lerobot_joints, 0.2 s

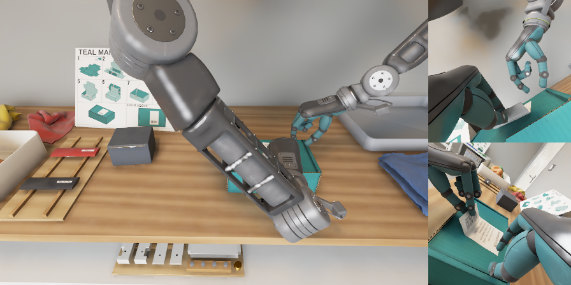R joints -67 41 -33 107 12 15 -30, -69 -122 103, 13 21 -97, 51 82 24, 11, tips 16 28 124, 16 65 124, 6 44 73, -10 40 65. L joints -35 7 -83 42 45 94 -43, -109 -20 102, 69 -34 -64, -57 29 -77, 0, tips 15 -40 124, 17 -51 126, 7 -45 64, -10 -43 57. Torso joints 591. Base. Camera -486 324 471, 76 -33 -55, -41 -91 -1
{"right_j1.pos": -66.7, "right_j2.pos": 40.7, "right_j3.pos": -33.2, "right_j4.pos": 106.9, "right_j5.pos": 11.6, "right_j6.pos": 15.3, "right_j7.pos": -30.1, "right_grip.pos": 12, "right_thumb_x.pos": 15.5, "right_thumb_y.pos": 27.9, "right_thumb_z.pos": 123.6, "right_index_x.pos": 15.7, "right_index_y.pos": 65.0, "right_index_z.pos": 124.2, "right_middle_x.pos": 6.3, "right_middle_y.pos": 43.6, "right_middle_z.pos": 73.0, "right_ring_x.pos": -9.9, "right_ring_y.pos": 40.2, "right_ring_z.pos": 64.9, "left_j1.pos": -34.8, "left_j2.pos": 7.5, "left_j3.pos": -82.8, "left_j4.pos": 41.8, "left_j5.pos": 45.5, "left_j6.pos": 94.4, "left_j7.pos": -43.2, "left_grip.pos": 0, "left_thumb_x.pos": 14.9, "left_thumb_y.pos": -40.3, "left_thumb_z.pos": 124.4, "left_index_x.pos": 16.8, "left_index_y.pos": -51.0, "left_index_z.pos": 125.5, "left_middle_x.pos": 6.5, "left_middle_y.pos": -44.9, "left_middle_z.pos": 64.3, "left_ring_x.pos": -9.9, "left_ring_y.pos": -42.9, "left_ring_z.pos": 56.8, "t1.pos": 590.6, "forward.pos": 0.0, "left.pos": 0.0, "turn_left.pos": 0.0}

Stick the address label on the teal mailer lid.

{"right_j1.pos": -66.4, "right_j2.pos": 41.2, "right_j3.pos": -34.4, "right_j4.pos": 109.9, "right_j5.pos": 32.9, "right_j6.pos": 10.0, "right_j7.pos": -51.2, "right_grip.pos": 17, "right_thumb_x.pos": 14.5, "right_thumb_y.pos": 24.8, "right_thumb_z.pos": 124.4, "right_index_x.pos": 14.7, "right_index_y.pos": 69.0, "right_index_z.pos": 125.2, "right_middle_x.pos": 6.3, "right_middle_y.pos": 43.6, "right_middle_z.pos": 74.0, "right_ring_x.pos": -9.9, "right_ring_y.pos": 40.2, "right_ring_z.pos": 65.9, "left_j1.pos": -34.7, "left_j2.pos": 7.2, "left_j3.pos": -82.7, "left_j4.pos": 41.5, "left_j5.pos": 45.5, "left_j6.pos": 94.3, "left_j7.pos": -43.1, "left_grip.pos": 0, "left_thumb_x.pos": 16.6, "left_thumb_y.pos": -48.6, "left_thumb_z.pos": 121.6, "left_index_x.pos": 18.0, "left_index_y.pos": -43.0, "left_index_z.pos": 123.1, "left_middle_x.pos": 6.5, "left_middle_y.pos": -45.0, "left_middle_z.pos": 64.3, "left_ring_x.pos": -9.9, "left_ring_y.pos": -43.0, "left_ring_z.pos": 56.8, "t1.pos": 591.5, "forward.pos": 0.0, "left.pos": 0.0, "turn_left.pos": 0.0}
